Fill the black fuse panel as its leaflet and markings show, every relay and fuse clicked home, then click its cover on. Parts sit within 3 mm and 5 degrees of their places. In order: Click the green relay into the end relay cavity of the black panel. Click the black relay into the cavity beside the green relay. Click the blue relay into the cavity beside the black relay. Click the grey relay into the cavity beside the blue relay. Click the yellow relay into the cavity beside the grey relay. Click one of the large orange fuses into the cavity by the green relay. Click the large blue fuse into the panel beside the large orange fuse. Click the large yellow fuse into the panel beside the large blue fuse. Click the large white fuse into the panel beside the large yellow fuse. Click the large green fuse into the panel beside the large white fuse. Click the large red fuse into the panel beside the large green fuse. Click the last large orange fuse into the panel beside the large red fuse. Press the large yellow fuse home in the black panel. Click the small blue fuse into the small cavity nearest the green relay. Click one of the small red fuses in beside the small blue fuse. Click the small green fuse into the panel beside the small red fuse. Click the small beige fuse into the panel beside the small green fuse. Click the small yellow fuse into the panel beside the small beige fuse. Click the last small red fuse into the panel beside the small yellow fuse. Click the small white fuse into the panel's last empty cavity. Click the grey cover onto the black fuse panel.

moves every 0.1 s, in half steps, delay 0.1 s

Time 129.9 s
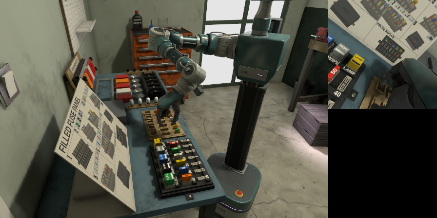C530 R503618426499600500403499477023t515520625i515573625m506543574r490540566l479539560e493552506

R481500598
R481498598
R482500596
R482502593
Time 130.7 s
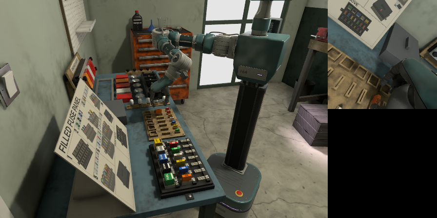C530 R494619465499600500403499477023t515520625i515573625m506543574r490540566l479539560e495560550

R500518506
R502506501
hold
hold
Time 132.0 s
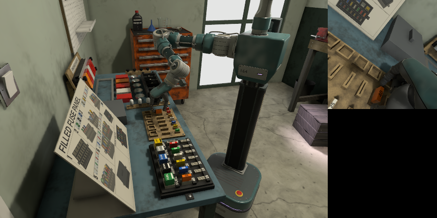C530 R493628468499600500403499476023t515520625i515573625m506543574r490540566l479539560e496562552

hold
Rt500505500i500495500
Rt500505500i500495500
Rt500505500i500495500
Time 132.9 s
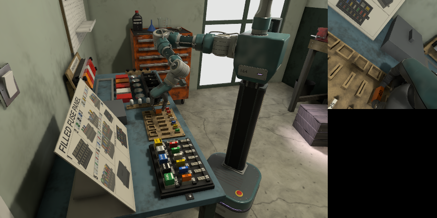C530 R493628468499600500403499476012t515528624i515566625m506543572r490540564l479539558e496562552

R503478500m500500497r500500497
R505458497t502523493m500500497l500500497
R507444483m500500497r500500497
R512442462
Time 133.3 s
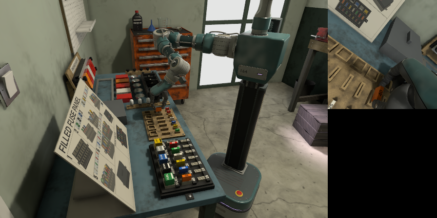C530 R493624467499600499403499476012t515528624i516566625m507543569r490540561l479539555e497561553

R518462431m500500497r500501497l500501498e478470422
R524484406e476466388
R524496394m500500497e482470375
R527498393m500501498r499501499l500501499
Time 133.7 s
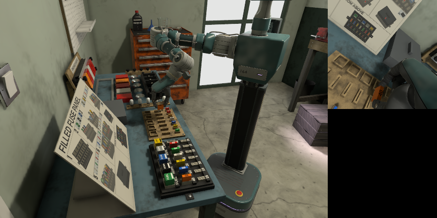C530 R496616454499600500403499476012t515528624i517566625m507543565r491541558l479540552e492555537

R527498396500500500500
R527498396
R527500396m500501499r500501499l500501499
R526500398e522494397
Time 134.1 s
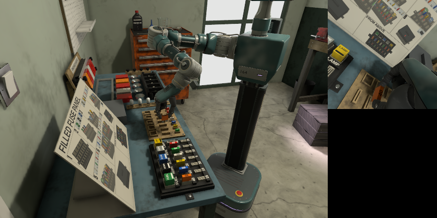C530 R501616431499600501403499476012t515528624i517566625m507544563r490542557l478541552e492552511

R524502409
R521506425498502499500
R512514450
R508520470
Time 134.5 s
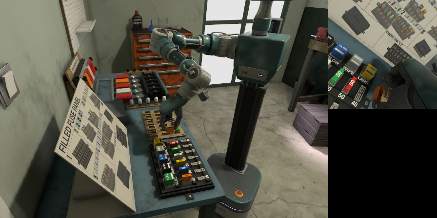C530 R506617411500600501403500477012t515528624i517566625m507545562r490542556l478541551e497551491

R505514488t504523492r500501499
hold
hold
hold
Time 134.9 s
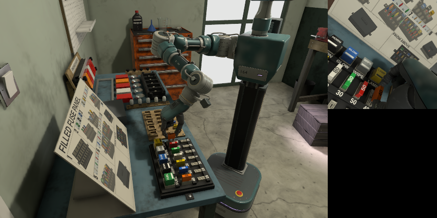C530 R507620407500600500403500477012t516528624i517566625m507545562r490543556l478542551e498553487

hold
R502504501502500501500
R503508503504500501500
R503510503504500501500
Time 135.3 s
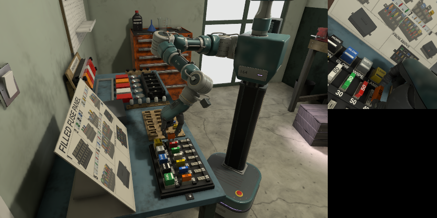C530 R507621407500600501403500477012t516528624i517566625m507545562r490543556l478542551e498553487

R503510500
R503514500
R503516500
R503520503
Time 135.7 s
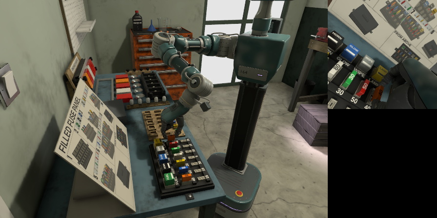C530 R507623407499600502403500477012t516528624i516566625m507545562r490543556l478542551e498555486

R503520503
R502520504
R502522504
R502524504
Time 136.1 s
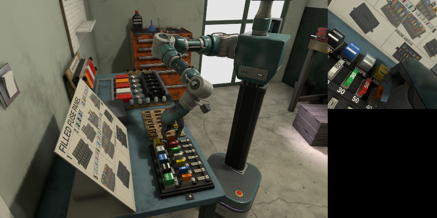C530 R507625408499600502403499477012t516528624i516566625m507545562r490543556l478542551e498556486

R503524503
R503514503
R502506501e501494498
R503506500
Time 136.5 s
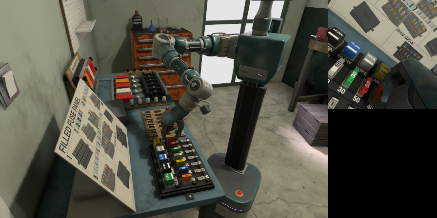C530 R507626408499600502403499477013t516528624i516566625m507545562r490543556l478542551e498556486

R503506500
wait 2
R502502501t501512497i501489497
R502500501t500501500i500499500
R502500501t500499500i500501500
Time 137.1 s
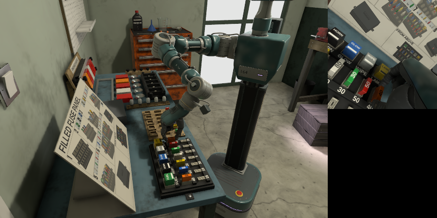C530 R507625408499600502403500477013t516527624i516566625m507545562r490543556l478542551e499555486

R504498501t500499500i500502500
R504496501t500499500i500502500
R504492501t500498500i500503500
R505476497t500495500i500505500m500499504r500498504l500499503
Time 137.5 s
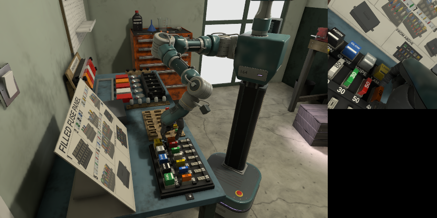C530 R507625408499600503403500477017t516525624i516568625m507545562r490543556l478542551e498555486

R509462489i499504500m500498507
R520466465m500499508r500498507l501498506
R532482440499500502500i499501500m500500507l500499503
R541494417m500500505r500500504e542502428
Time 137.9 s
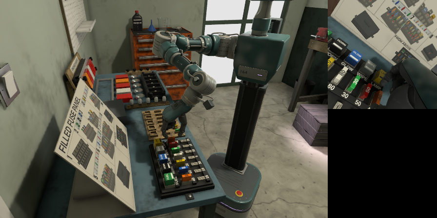C530 R509619402499600502403500477023t516520624i515573625m507543570r490541561l478540555e500553483

R545498409497500500500r500500502l500500502e553502419
R543498415r500500502
R537502431r500500502
R525506450497498500500l501500502
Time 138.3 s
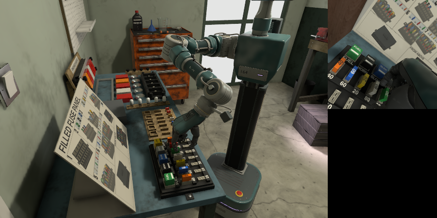C530 R518619384500600502403500477023t516520624i515573625m507543574r490541565l478539558e510553467

R516510466
R509512484
R507514495
R503518503
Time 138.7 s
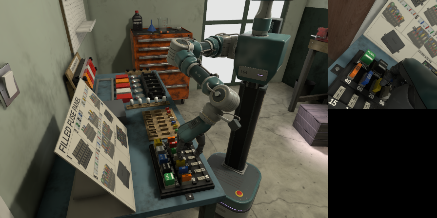C530 R521621378500600501403500477023t516520624i515573625m507543574r490541566l479539559e516556460

R503520503
R503522505
R502520504
R502506501t499500500
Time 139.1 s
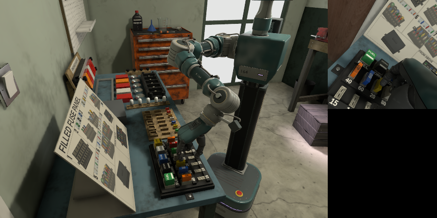C530 R521622378498600499403498476023t516520624i515573625m507543574r490541566l479539559e516557460

R500490503
R488478511i499502501
R479468518i500501500e484478518
R485476514
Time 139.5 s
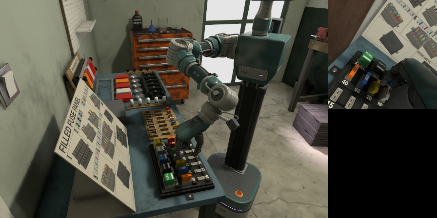C530 R519620379499600500403499477024t515520624i515574626m507543574r490541566l479539559e515556461

R498488506i500499500
hold
R503500500
hold
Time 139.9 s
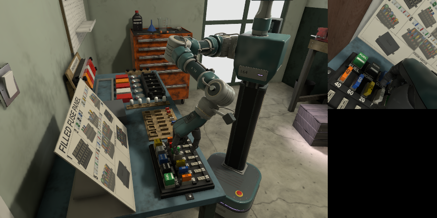C530 R517617380500600500403500476023t515520624i515573626m507543574r490541566l479539559e514554463

hold
Ri500502500m500500501
Rt500493501i501510501m499500509
Rt500481501i503520501m498514535
Rt501474500i507526499m498542548
Rt501475498i504520498m500555540
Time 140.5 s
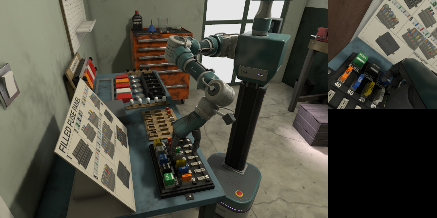C530 R517618380500600500403500476044t515508626i517588627m505547597r490541566l479539559e514554463

Ri506513497m502545517
Rt500493498m502527502
Rm501513499
Ri501501500
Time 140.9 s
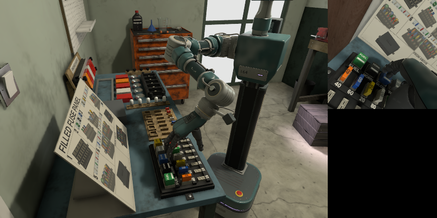C530 R517618380500600500403500476096t516489623i523605624m506602625r490541566l479539559e514554463

hold
R502498504t500509501i500490501m500494500
R502498513t500515501i500484501m500488500
R501498523500498500500t500515501i500486501m500488500
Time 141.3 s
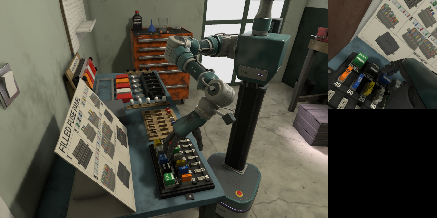C530 R517618380500600500403500476094t515493624i524600625m506603625r490541566l479539559e513554463

R501500530500494500500t499513500i500488500m500488500
R498500536500486500500t499513500i500487500m500488500
R497500543500476500500t500514500i500488500m500488500
R497498546499470502500t500513500i500488500m500488500
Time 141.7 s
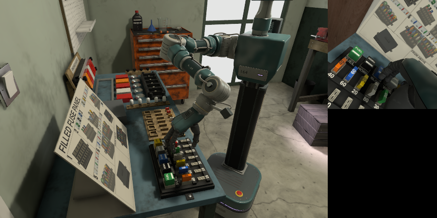C530 R517618387500600500405500469059t515510624i524582625m506587625r490541566l479539559e509553469

R497498548499468502500t500510500i500488500m500488500
R499498547500468500500t500509500i500488500m500488500
R499500547500468500500t500509500i500488500m500488500e470496561
R499500547499466502500t500510500i500495500m500488500e472496566
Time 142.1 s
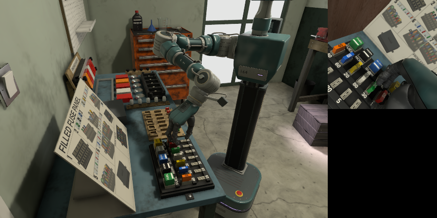C530 R515617397499600499415499448031t515523624i524567626m506572625r490541566l479539559e500552482

R499498547499466502500t500503500i500495500m500495500e472498571
R497498548500468500500t500504500m500495500e476500570
R497500548500468500500t500501500m500499500
R499498547499468502500t501506498i499497499m500496499r500500499l500500499
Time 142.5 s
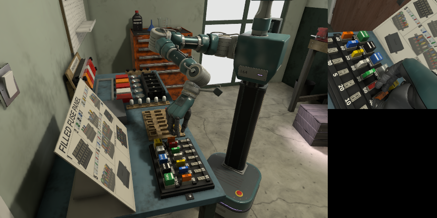C530 R515617407499600498430498428017t515530625i524561626m506563625r490541566l479539559e495551497

R499498547499468502500t500501500i500500499m500499500r500499500l500500501
R499500547500468500500t500505499i500498499m500497499l500499500
R499500547500468500500t500507498i500497499m500496498r500500497l500500498
R499498547499468502500t500499500i500501501m500500501r500500501l500500501
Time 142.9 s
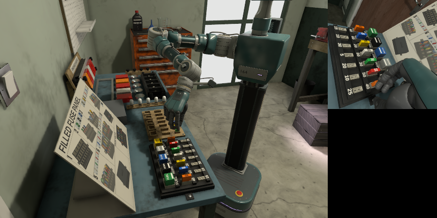C530 R514617417499600497450497414011t515534624i524560625m506560625r490540566l479539559e491553512

R497498548499466502500t500497501m500502501r500500501l500500501
R496500547500466500500
R496500547500468500500m500501500
R496500547500468500500
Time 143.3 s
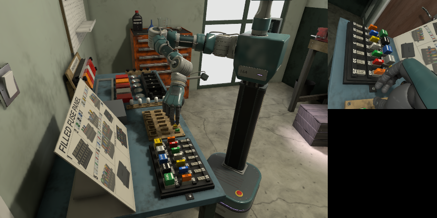C530 R513617428499600496473496404013t515533624i524561626m506561625r490540566l479539560e491555528

R499500547499468502500
R499500547499468502500
R499502547500468500500
R497506546500468500500
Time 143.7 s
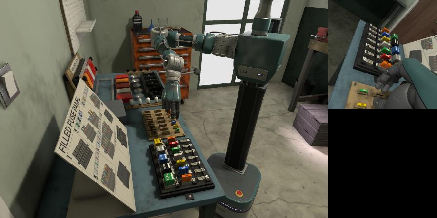C530 R512617438499600495496495400013t515532624i524561626m506561625r490540566l479539560e493557542

R497514543499468502500
R497522537499470502500
R499526526500478500500
R499526513500486500500
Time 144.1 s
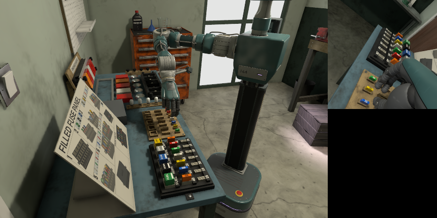C530 R511621446500600494519494402013t515532624i524561626m506561625r490540566l479539560e496560552

R502524504
R503516503
R504506501
hold
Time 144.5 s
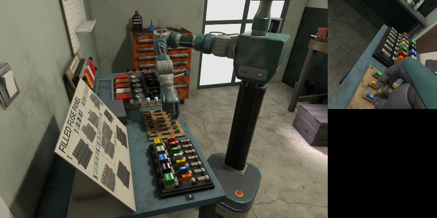C530 R510625447501600494523494403013t515532624i524561626m506561625r490540566l479539560e497562553

hold
R506510500500498500500
R510520501
R507516501500498500500
Re501496498
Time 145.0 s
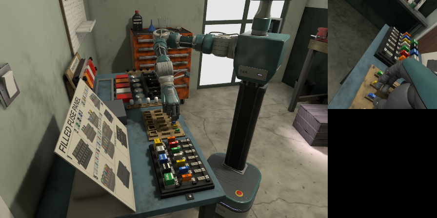C530 R511627447501600494524494403013t515532624i524561626m506561625r490540566l479539560e496562552

R504500501
hold
hold
R503502500
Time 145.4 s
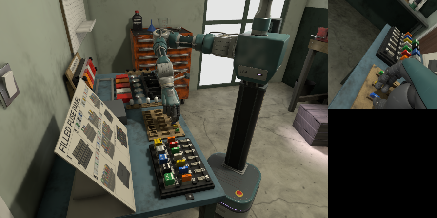C530 R512628447501600494524494403013t515532624i524561626m506561625r490540566l479539560e496561552

R503506500
R503512500
R503516500
R503512500
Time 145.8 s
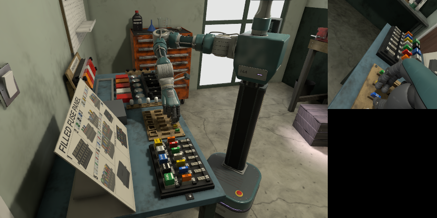C530 R512630447501600494524494403013t515532624i524561626m506561625r490540566l479539560e496562552

hold
hold
Rt500503500i500497500m500497500
Rt500505500i500495500m500495500
